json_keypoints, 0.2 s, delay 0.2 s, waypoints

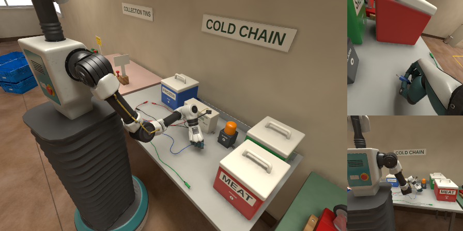R 370 -499 29, 18 -18 -97, -75 -66 -2, 1, tips 19 35 106, 18 57 108, 7 45 62, -10 43 55, -22 42 51. Base. Camera -318 -752 771, 67 44 -60, 58 -82 4
{"arm": {"points": [348.1, -477.9, 145.0, 377.8, -492.2, 29.1, 361.9, -506.0, 28.7], "thumb": [18.9, 34.7, 105.5], "index": [18.5, 56.5, 107.9], "middle": [6.6, 44.9, 62.1], "ring": [-10.0, 43.2, 55.4], "little": [-21.9, 42.1, 50.6]}, "base": [0.0, 0.0, 0.000]}

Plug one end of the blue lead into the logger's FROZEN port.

{"arm": {"points": [372.0, -396.0, 154.9, 402.7, -392.5, 38.5, 392.4, -409.8, 37.1], "thumb": [19.9, 43.7, 100.5], "index": [20.5, 47.3, 102.7], "middle": [6.6, 45.0, 62.1], "ring": [-10.2, 43.5, 55.2], "little": [-21.2, 41.1, 51.2]}, "base": [-0.1, -0.1, -0.001]}
